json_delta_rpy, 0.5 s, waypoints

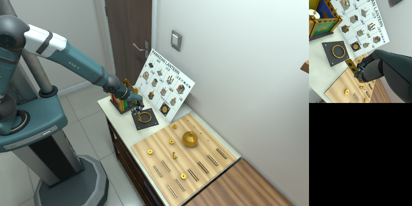R 240 513 200, 32 -7 -94, -12 99 -12, 0, tips 15 39 124, 24 54 125, 6 52 125. Base. Camera 801 240 943, -56 38 -73, 54 84 3

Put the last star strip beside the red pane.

{"arm": {"position": {"x": 1.1, "y": -0.1, "z": -0.2}, "thumb": {"thumb_x": 1.1, "thumb_y": 10.0, "thumb_z": -3.7}, "index": {"index_x": -1.1, "index_y": -4.9, "index_z": -1.8}, "middle": {"middle_x": -0.4, "middle_y": -5.7, "middle_z": -2.9}}, "base": {"forward": -131.2, "left": 1.8, "turn_left": -1.4}}
